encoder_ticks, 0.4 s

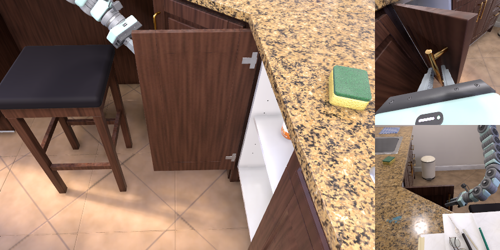R joints -21 7 -26 5 -103 -29 119, 461 319 754, 69 -41 -60, -51 -86 0, 25. Torso joints 448. Base. Camera 556 -472 1288, 2 67 -74, 100 -3 0
1808,2132,1757,2103,877,1718,3405,25,448,0,0,2048

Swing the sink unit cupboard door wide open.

1807,2131,1755,2105,875,1719,3401,28,448,0,0,2048
